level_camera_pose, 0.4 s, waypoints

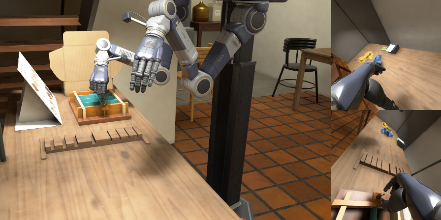R -268 453 1408, 0 100 0, 2 0 -100, 11, tips 15 28 124, 15 65 126, 7 44 74, -10 40 66, -21 39 60. L -73 257 961, -15 99 4, 17 -2 99, 96, tips 15 12 123, 21 -106 124, 4 -106 125, -13 -107 122, -28 -104 102. Base. Camera 1328, 1 34 94, 100 -3 0
R433613602500600500502500400011t500500500i500500500m500500500r500500500l500500500 L482564490485599504517498599096t500500500i500500500m500500500r500500500l500500500 B500500500

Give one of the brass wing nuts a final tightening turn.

R433618602500600500509500400003t500506499i500494499
